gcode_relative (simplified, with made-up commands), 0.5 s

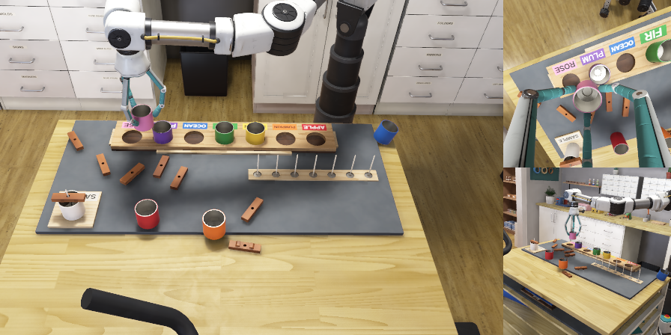R -240 -799 993, 1 1 -100, 97 -24 1, 51, tips 0 -32 199, 28 16 200, -28 16 199. Base. Camera 533 -1451 1818, -37 58 -72, 82 57 3

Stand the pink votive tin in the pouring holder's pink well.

G91 G1 X-33.6 Y-7.6 Z-43.2 A0.0 B0.0 C0.0 S36.6
